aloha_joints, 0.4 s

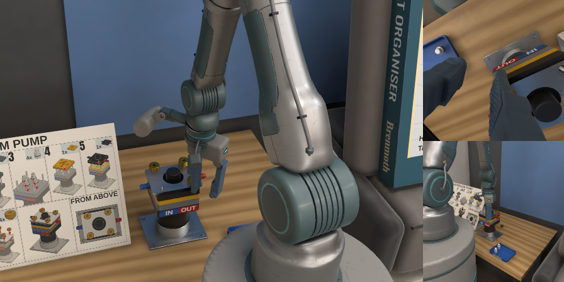R joints -12 31 134 1 15 51, 401 77 183, 0 1 -100, 65 76 1, 33. Torso joints 378. Base. Camera -619 366 1086, 77 -24 -59, -26 -96 5
[-0.202, 0.533, 2.342, 0.020, 0.262, 0.890, 0.37, 0.378, 0.000, 0.000, 0.000]

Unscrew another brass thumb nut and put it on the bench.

[-0.150, 0.558, 2.274, 0.002, 0.306, 0.858, 0.37, 0.378, 0.000, 0.000, 0.000]
